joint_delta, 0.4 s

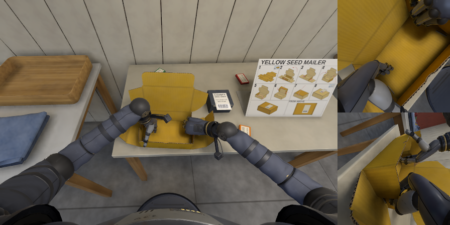R joints 13 37 -43 104 47 -37 -64, 487 -108 37, 61 1 -80, 2 100 3, 0, tips 14 43 122, 20 54 126, 5 54 125, -12 53 121, -27 53 110. L joints 30 22 -51 99 33 -94 35, 430 90 43, -46 14 -88, -84 24 48, 96, tips 15 13 122, 21 -106 124, 3 -102 125, -13 -107 121, -28 -103 103. Torso joints 765. Base. Head 0 55. Camera 118 1 686, 58 0 -82, 0 -100 0

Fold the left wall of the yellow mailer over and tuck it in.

R504498497483513499498501t506535479i499477488m499488494r501496498l501496499 L501496498480509501491500t500495501i500500500m502487498r500501500l500499499 T499 B500500500
